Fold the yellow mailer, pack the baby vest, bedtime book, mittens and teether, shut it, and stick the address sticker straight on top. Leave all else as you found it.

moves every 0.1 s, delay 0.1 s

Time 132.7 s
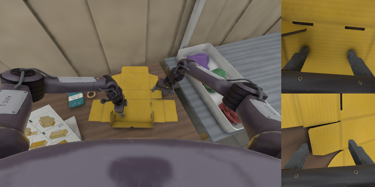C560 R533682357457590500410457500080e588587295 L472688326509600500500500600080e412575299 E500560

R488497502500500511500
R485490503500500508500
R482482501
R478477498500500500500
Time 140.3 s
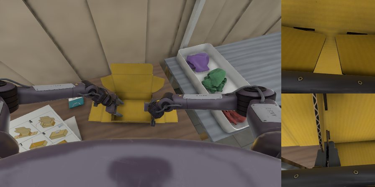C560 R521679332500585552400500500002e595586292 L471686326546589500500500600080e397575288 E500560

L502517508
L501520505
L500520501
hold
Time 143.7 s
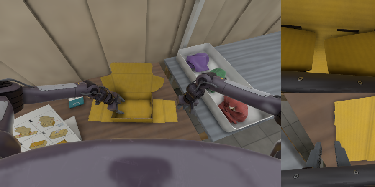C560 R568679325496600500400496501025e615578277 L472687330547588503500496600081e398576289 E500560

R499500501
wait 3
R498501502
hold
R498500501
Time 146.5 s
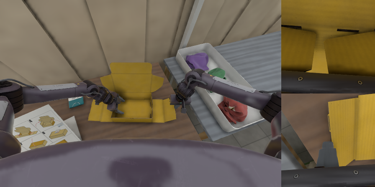C560 R556674326502600500400502502000e607581285 L471687331547588503500496600081e397576290 E500560

R470486501500499508500
R477481502500500509500
R477478502500500510500
R474481502500500511500 L496518495
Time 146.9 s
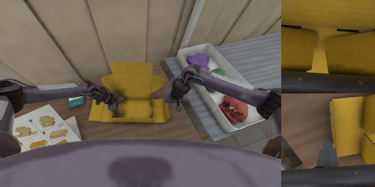C560 R545666326491600500400491501000e609580285 L472687330547588503500496600081e398576289 E500560

R473485502500500510500
R481491501500500506500
hold
hold
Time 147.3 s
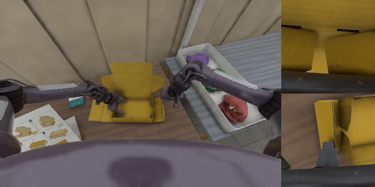C560 R536660326480598500402480501000e608580284 L472687330547588503500496600081e398576289 E500560

hold
R495499501500500505540
R493498501500500510540
R494500501501500511540
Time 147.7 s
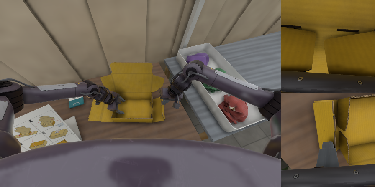C560 R535660326474597500403474501000e611580282 L472687330547588503500496600081e398576289 E500560

R495503501501500511540
R491506501500500512540
R484508501500500512540
R475509501500500511540e496507499
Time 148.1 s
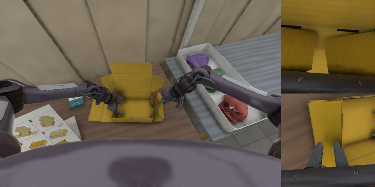C560 R532661326458591501409458501036e613582277 L472687330547588503500496600081e398576289 E500560

R467510502500500511527
R465514502500500509500
R468517501500500506500
R477517502
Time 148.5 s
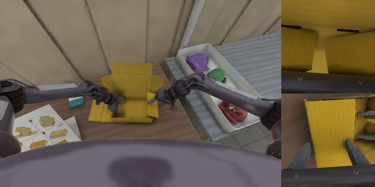C560 R519667326444583501417444501070e608588278 L472687330547588503500496600081e398576289 E500560

R486516502500500496500
R492514504500501489500
R494512505501501484500
R496510507504502482500
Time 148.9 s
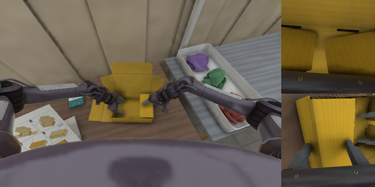C560 R513673327452588501412452501070e601591284 L472687330547588503500496600081e398576290 E500560

R496511507505502483500
R497508505503501489500
hold
R498501502501500500500
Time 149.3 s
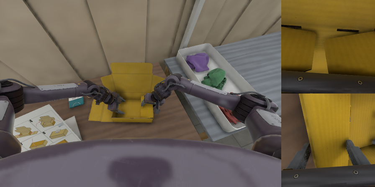C560 R513676329471596507404471501071e595591288 L472687330547588503500496600081e398576290 E500560

hold
R498501502501500500490
R499502502501500500490
R500503502502501498490
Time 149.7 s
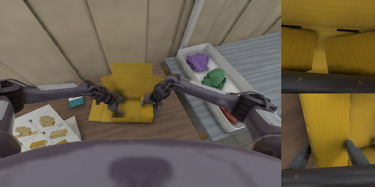C560 R513676329472596508404471500070e595592288 L472687330547588503500496600080e398576290 E500560

R503506504505501494500
R504508505508501492460
R508511506510502490460e497500502
R508512507511502489490
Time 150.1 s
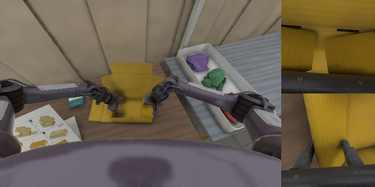C560 R515678330482597517402481500048e594592289 L472687331547588503500496600080e398576290 E500560

R511515509511502488490
R513518511511502488490
R514521511512502489490
R514523508512502491490
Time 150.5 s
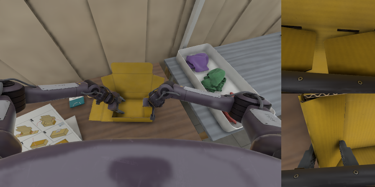C560 R517679332494594533400493500045e593593290 L473687332547588503500496600080e400577291 E500560

R515520505508502493490
R514519505502501495490
R514519505499501495490
R513518505499501495490
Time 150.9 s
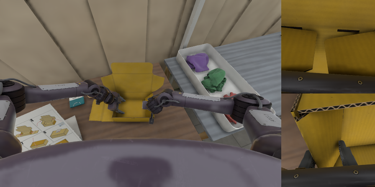C560 R517680333496590543400496500041e594592289 L473687331547588503501496600080e400577291 E500560

R513516505499501495490
R512515505499502496490
R512515505499502496490
R511514505499501496490
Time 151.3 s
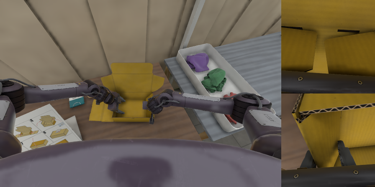C560 R518681332497590543400496500036e594593289 L473687331547588503500496600080e399577291 E500560

R511513505500501496490
R510512505500501496490
R510512505499501497490
R509511505499501497490
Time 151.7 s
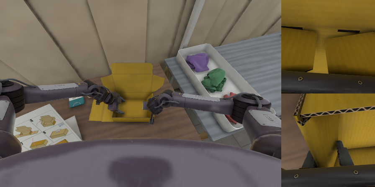C560 R518682332498590543400497500032e594593289 L473687331547588503500496600079e399576291 E500560

R509510505499501497490
R508510505500501497490
R508509504500501498490
R507509504500501498490
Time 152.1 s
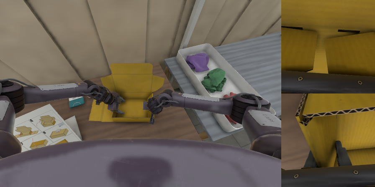C560 R519682332498590543400498500027e594593289 L473687331547588503500496600079e399576290 E500560

R507508504500501498490
R506508504499501498490
R505507504499501498490
R505507504500501498490
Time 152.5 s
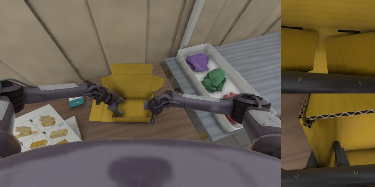C560 R519683332499591542400498500022e593593289 L472687331548588503500497600079e399576290 E500560

R504506504500501498490
R504506504500501498490
R503506504500501499490
R503505504500501499490
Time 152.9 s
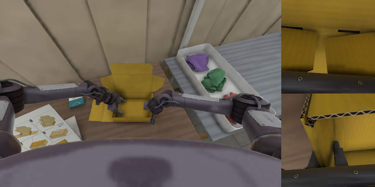C560 R519683332499591542400499500018e593593288 L472687330548588503500497600079e399576290 E500560

hold
hold
hold
hold
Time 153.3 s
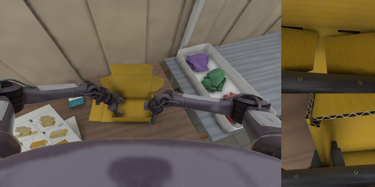C560 R520683332500591542400499501012e593593288 L472687330548588503500497600079e398576290 E500560

R499504504500500499497
R499504504500500500497
hold
hold
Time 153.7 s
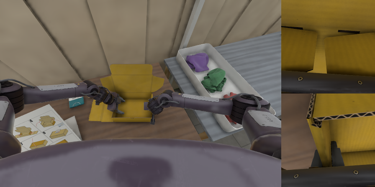C560 R520684332500591542400500500010e593593288 L472687330548588503500497600079e398576290 E500560

R499503503500501500497
R498502503500501500497
R498502503500500500497
hold
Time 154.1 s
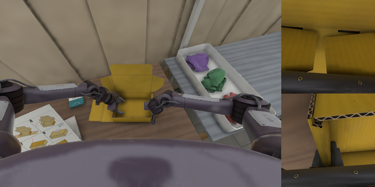C560 R520684332500591542400500501009e593593288 L472687330548588503500497600079e398576290 E500560

hold
R498502503500501500497
hold
hold
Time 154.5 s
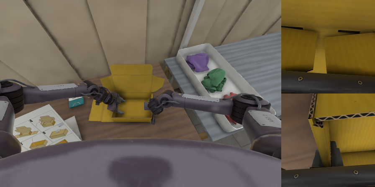C560 R520684332500591542400500500009e593593288 L472687330548588503500497600079e398576290 E500560

R498506503
R498509503
R498514503e495501504
R498517503500501500504
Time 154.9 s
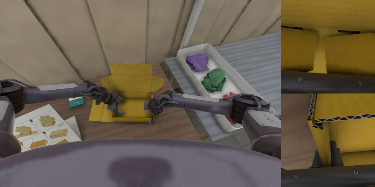C560 R520684333500590543400500500009e593593289 L472687331548588503499497600079e398577290 E500560

R498519502
R498521502
R498522502
R498522503
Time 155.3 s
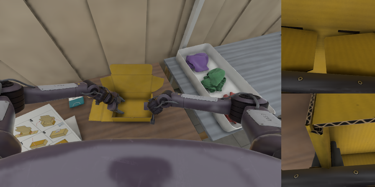C560 R520686333500591542400500501009e592593290 L472687331548588503499497600079e398577291 E500560

hold
R498521503
hold
hold
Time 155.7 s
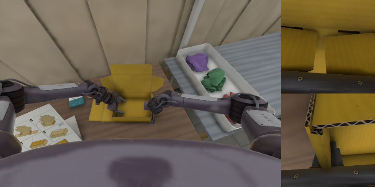C560 R520686333500591541400500501009e592593290 L472687332548588503499497600079e399577291 E500560

hold
hold
hold
hold
